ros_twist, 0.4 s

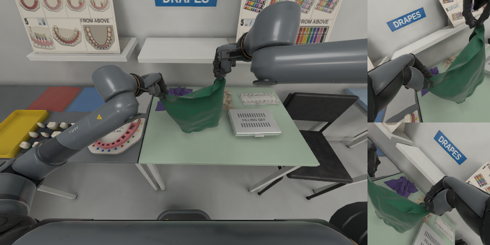R 546 -125 1152, 16 3 -99, 96 23 16, 0, tips 17 42 122, 24 55 124, 6 55 123, -14 43 57. L 528 76 1074, 19 -33 -93, -96 15 -25, 0, tips 15 -39 124, 24 -52 125, 6 -53 125, -14 -43 56. Base. Head 0 52. Camera 125 0 1421, 61 0 -79, 0 -100 0

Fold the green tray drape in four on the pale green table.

right_twist: {linear: {x: -0.016, y: 0.002, z: -0.055}, angular: {x: 0.05, y: -0.04, z: -0.54}}
right_gripper: {position: 0.000}
right_thumb: {thumb_x: -0.001, thumb_y: 0.003, thumb_z: -0.001}
right_index: {index_x: 0.000, index_y: 0.000, index_z: 0.000}
right_middle: {middle_x: 0.000, middle_y: 0.000, middle_z: 0.000}
right_ring: {ring_x: 0.000, ring_y: 0.000, ring_z: 0.000}
left_twist: {linear: {x: 0.007, y: 0.042, z: 0.061}, angular: {x: 0.49, y: -0.06, z: -0.13}}
left_gripper: {position: 0.000}
left_thumb: {thumb_x: 0.000, thumb_y: 0.000, thumb_z: 0.000}
left_index: {index_x: 0.000, index_y: 0.000, index_z: 0.000}
left_middle: {middle_x: 0.000, middle_y: 0.000, middle_z: 0.000}
left_ring: {ring_x: 0.000, ring_y: 0.000, ring_z: 0.000}
cmd_vel: {linear: {x: 0.000, y: 0.000}, angular: {z: 0.000}}
head: {pan: 0.00, tilt: 0.00}
